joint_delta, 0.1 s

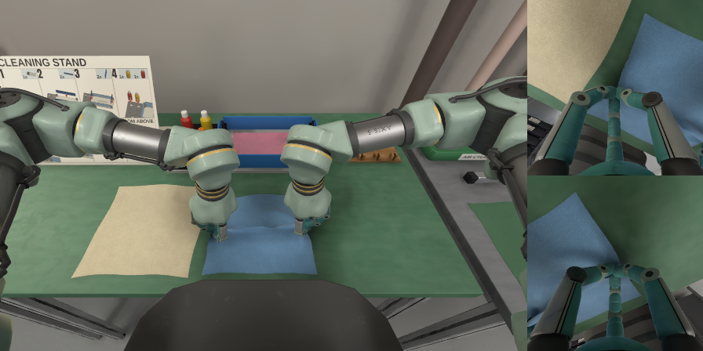R joints 94 25 -106 119 -125 100 32, 398 -103 31, 0 -12 -99, -85 -52 6, 0, tips 0 -9 145, 3 2 142, -9 5 144. L joints 91 27 -103 123 -128 104 35, 383 111 33, 0 12 -99, 88 -48 -6, 0, tips 0 7 145, 6 -1 144, -9 -7 146. Torso joints 350. Base. Head 0 48. Camera 105 0 532, 67 0 -75, 0 -100 0

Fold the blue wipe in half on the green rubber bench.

R511515518514516501499500t500511494i490494494m515492491 L511512515508517500491499t500488493i485506491m517511488 B500500500 E500500
